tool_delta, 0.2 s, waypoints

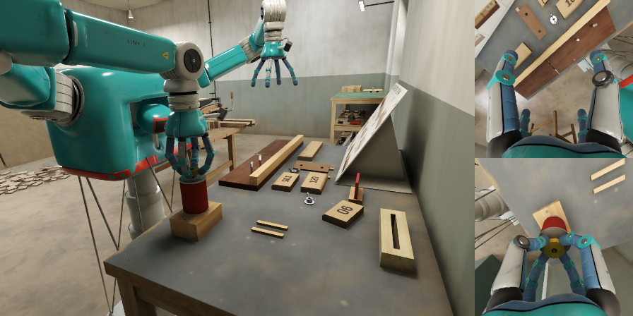R -107 182 515, 0 100 1, -12 1 -99, 25, tips 0 -19 123, 20 0 122, 0 20 122, -19 0 123. L 122 28 914, 0 100 1, -39 1 -92, 126, tips 0 73 123, 73 0 123, 0 -73 123, -73 0 123. Base. Camera 319, -2 30 95, 100 5 0

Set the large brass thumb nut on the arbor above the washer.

R500500501499500541485t500512494i484501492m499481490r518501491 L500500500 B500500500
